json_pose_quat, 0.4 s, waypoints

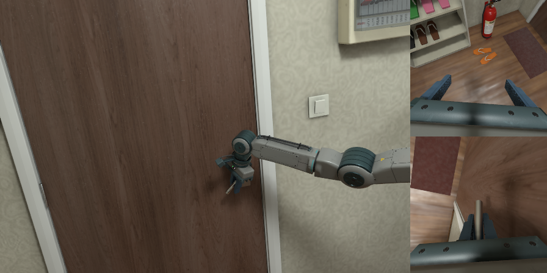R 626 -848 956, 17 -31 -94, 32 -88 35, 17. L 709 247 823, 52 -25 -82, -49 -87 -4, 110. Camera 902 319 1568, -15 -94 -32, -97 20 -12
{"right": {"position": [0.626, -0.848, 0.956], "rotation": [0.169, 0.968, 0.175, 0.055], "gripper": 0.017}, "left": {"position": [0.709, 0.247, 0.823], "rotation": [0.055, 0.922, -0.246, 0.295], "gripper": 0.110}}

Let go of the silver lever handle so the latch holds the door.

{"right": {"position": [0.645, -0.853, 0.987], "rotation": [0.217, 0.955, 0.104, 0.171], "gripper": 0.000}, "left": {"position": [0.708, 0.246, 0.824]}}
